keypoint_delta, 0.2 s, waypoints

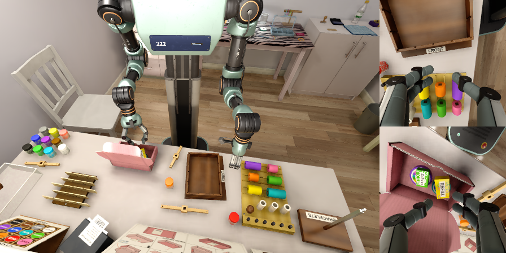R -242 703 537, 11 95 -29, 93 0 36, 34, tips 0 -26 145, 12 25 147, -12 25 147. L 200 692 431, 0 100 0, 25 0 97, 34, tips 0 26 146, 12 -25 146, -12 -26 147. Base. Camera 817, 1 74 67, 100 -1 0

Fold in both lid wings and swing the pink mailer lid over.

R502500499495500499504500502t500500500i500500500m500500500 L502501499498499496501500505t500500500i500500500m500500499 B493490494
